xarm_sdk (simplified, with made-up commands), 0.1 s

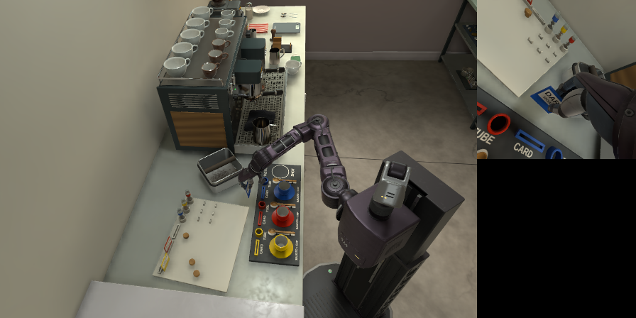R 247 -490 50, -14 5 -99, 79 -60 -14, 0, tips 13 34 105, 20 46 106, 6 46 105, -8 35 51, -18 34 46. Base. Camera 633 297 1208, -27 -61 -74, -87 48 -8
arm.set_servo_cartesian([247.5, -490.0, 50.0, -171.8, 2.3, 53.0])
arm.set_gripper_position(0)
arm.move_thumb(12.8, 33.6, 104.6)
arm.move_index(19.8, 46.1, 105.5)
arm.move_middle(5.6, 46.2, 105.5)
arm.move_ring(-8.1, 34.6, 51.2)
arm.move_little(-18.2, 34.0, 46.4)
base.move(0.0, 0.0, 0.0)

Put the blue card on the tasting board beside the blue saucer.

arm.set_servo_cartesian([202.3, -487.6, 38.8, -170.6, 1.2, 53.1])
arm.set_gripper_position(1)
arm.move_thumb(13.5, 38.0, 103.1)
arm.move_index(19.3, 43.9, 104.8)
arm.move_middle(5.4, 44.0, 104.6)
arm.move_ring(-8.1, 34.7, 51.0)
arm.move_little(-18.1, 34.0, 46.4)
base.move(0.1, 0.2, 0.0)
